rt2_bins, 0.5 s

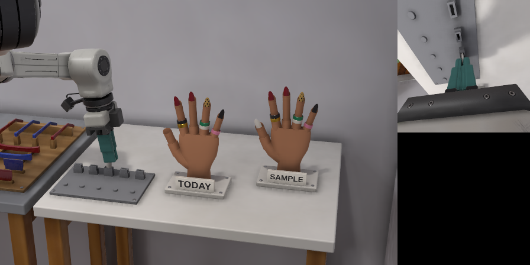R 884 110 51, 1 -14 -99, 100 8 0, 3. Base. Camera -385 -508 711, 88 27 -39, 30 -95 0

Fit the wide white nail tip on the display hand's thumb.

0 127 88 191 91 117 129 255 128 128 128
